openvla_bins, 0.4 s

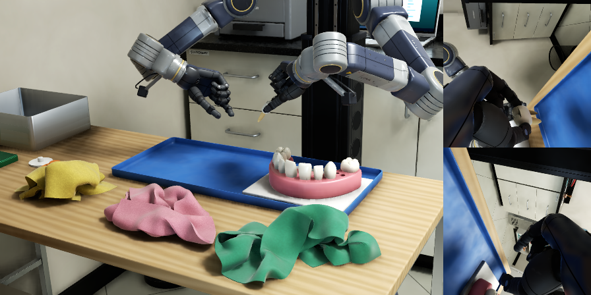R 4 -84 1549, 60 73 -33, 59 -13 80, 23, tips 15 21 124, 15 73 126, 7 44 72, -10 40 63, -22 39 56. L 112 -96 1456, -69 58 44, -27 36 -89, 14, tips 15 -27 124, 15 -65 125, 6 -45 63, -10 -42 57, -22 -42 51. Base. Camera 560, -4 -94 -33

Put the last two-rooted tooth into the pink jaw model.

115 116 127 116 137 135 61 128 128 128 128 128 128 127 128 128 128 128 130 128 128 129 161 131 88 132 97 82 0 128 128 128 128 128 128 128 128 128 127 127 127 128 128 128 128 128 128
